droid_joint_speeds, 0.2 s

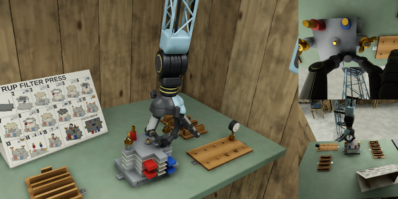R joints -41 65 -6 107 32 10 79, 531 343 993, 0 0 -100, 31 -95 0, 24, tips 0 -26 176, 30 121 160, 0 21 178, -30 121 161. Torso joints 904. Base. Camera -208 553 1481, 90 -18 -40, -17 -98 6

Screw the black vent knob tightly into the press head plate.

[0.00, 0.00, 0.00, 0.00, 0.00, 0.00, 0.00, 0.96, 0.000, 0.097, -0.047, 0.000, -0.030, 0.030, 0.000, -0.143, -0.075, 0.000, -0.037, 0.031, 0.000, 0.000, 0.000, 0.00]
